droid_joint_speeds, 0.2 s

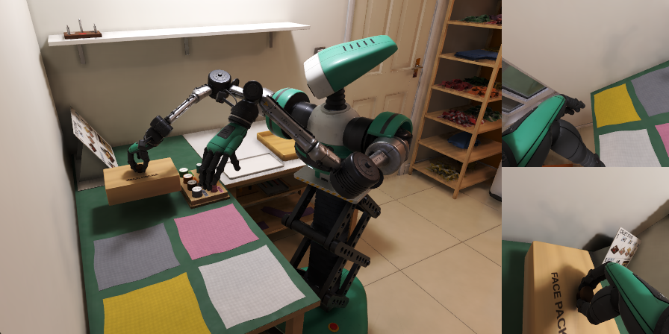R joints -34 114 28 93 65 -73 90, 524 -537 177, -2 -9 -100, 44 -90 7, 14, tips 15 34 123, 24 62 125, 5 63 125, -10 43 56, -22 42 51. L joints 97 10 -53 81 47 -107 52, 566 -5 375, 0 1 -100, -100 0 0, 96, tips 15 12 123, 21 -106 124, 4 -106 125, -13 -107 122, -28 -104 102. Torso joints 244. Base. Camera 1072 603 815, -63 -62 -47, -70 71 0

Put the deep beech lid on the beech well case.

[0.50, -0.56, -0.20, 0.50, -0.40, 0.00, -0.41, 1.00, 0.000, 0.000, 0.000, 0.000, 0.000, 0.000, 0.000, 0.000, 0.000, 0.000, 0.000, 0.000, 0.000, 0.000, 0.000, 0.00, 0.00, 0.00, 0.00, 0.00, 0.00, 0.00, 0.00, 0.000, 0.000, 0.000, 0.000, 0.000, 0.000, 0.000, 0.000, 0.000, 0.000, 0.000, 0.000, 0.000, 0.000, 0.000, 0.000, 0.000, 0.000, 0.00]
